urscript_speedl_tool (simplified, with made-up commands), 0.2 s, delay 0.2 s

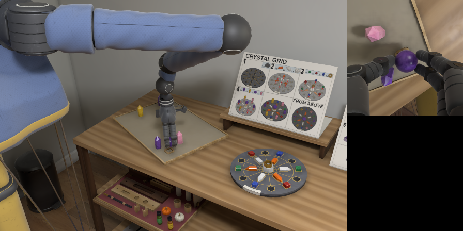R -80 910 1422, 0 100 -1, 9 -1 -100, 37, tips 0 -30 177, 15 29 178, -15 29 178. Base. Camera 981, -3 48 87, 100 7 0

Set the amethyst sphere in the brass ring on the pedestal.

speedl(in_tool([0.177, 0.097, -0.103, 0.01, 0.00, 0.35]), a=5)
rq_move(219)
set_thumb([0.000, 0.000, 0.000])
set_index([0.000, 0.000, 0.000])
set_middle([0.000, 0.000, 0.000])
set_base([0.000, 0.000, 0.00])
